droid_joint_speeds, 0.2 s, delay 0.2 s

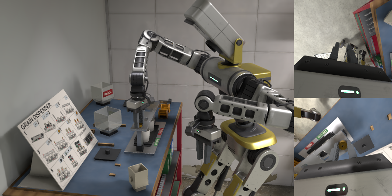R joints 119 19 -123 98 -64 67 119, 437 -71 935, 0 0 -100, 81 59 0, 25. L joints 116 84 -104 119 -82 98 -128, 343 369 976, 0 0 -100, 29 -96 0, 24. Torso joints 368. Base. Camera 874 1405 1628, -29 -89 -35, -95 32 -3

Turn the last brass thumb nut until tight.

[0.06, -0.04, -0.09, 0.00, 0.08, -0.07, 0.71, 1.00, 0.00, 0.00, 0.00, 0.00, 0.00, 0.00, 0.00, 0.78, 0.000, 0.000, 0.000, 0.00]
